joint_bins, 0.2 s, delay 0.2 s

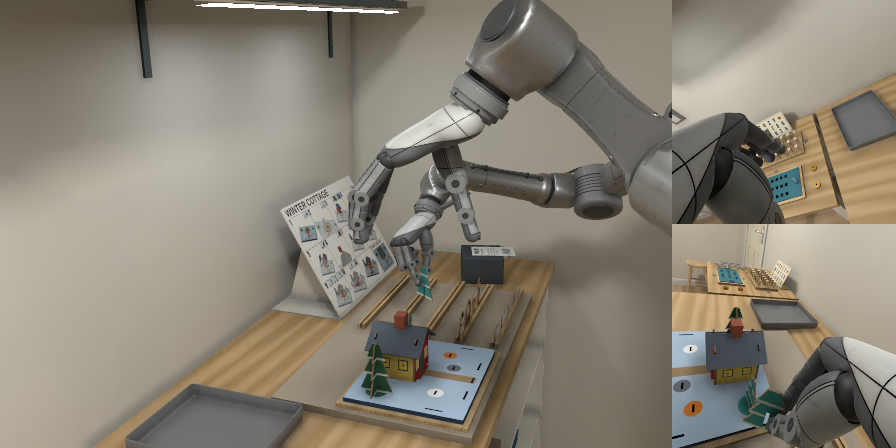R joints 18 49 -7 93 83 -73 -18, 596 -391 949, -18 30 -94, 81 58 3, 0, tips 17 42 134, 18 57 136, 7 47 72, -11 45 64. L joints 56 66 -35 133 61 -96 68, 589 251 1248, 0 0 -100, -100 0 0, 104, tips 9 10 133, 25 -112 135, 6 -113 135, -11 -113 131. Torso joints 851. Base. Camera 574 996 1465, 14 -95 -27, -99 -13 -3

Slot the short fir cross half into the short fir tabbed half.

145 122 119 115 137 113 107 0 128 128 128 128 128 128 128 128 128 128 128 128 128 128 128 128 128 128 128 255 128 128 128 128 128 128 128 128 128 128 128 128 128 128 128 128
